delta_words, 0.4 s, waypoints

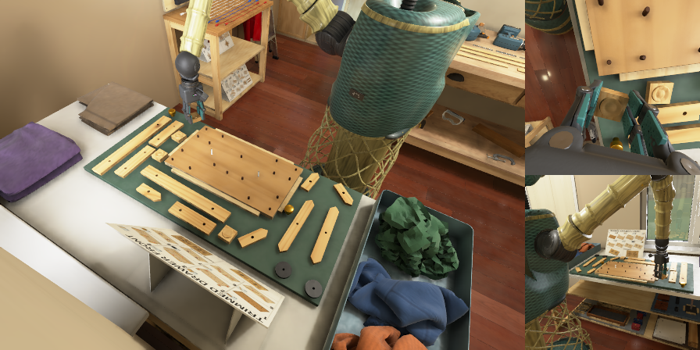R -238 740 947, -1 100 0, -80 -1 -59, 44. Base. Camera 825, 5 76 65, 100 -7 0

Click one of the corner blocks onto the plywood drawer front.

R right 35 up 25 near 20 ccw 15 close 10
